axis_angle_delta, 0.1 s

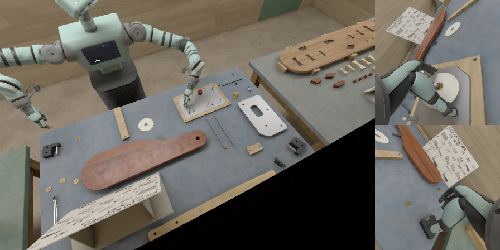R 465 -342 153, 0 0 -100, 98 21 0, 25, tips 14 13 91, 14 65 91, 5 37 62. L 537 361 37, 3 -4 -100, -70 71 -5, 81, tips 13 15 101, 18 -90 104, 4 -92 104. Base. Camera 1146 98 845, -48 20 -85, 42 91 -3

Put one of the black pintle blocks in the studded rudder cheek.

right position: 0.0 0.0 0.0; gripper: 2.5; thumb: 0.0 0.0 0.0; index: 0.1 0.0 0.0; middle: 0.0 0.0 -0.1
left position: 0.0 -0.1 2.7; thumb: -0.1 -0.1 0.1; index: 0.0 -0.3 -0.2; middle: 0.0 0.0 0.0
base: 0.0 0.0 0.0
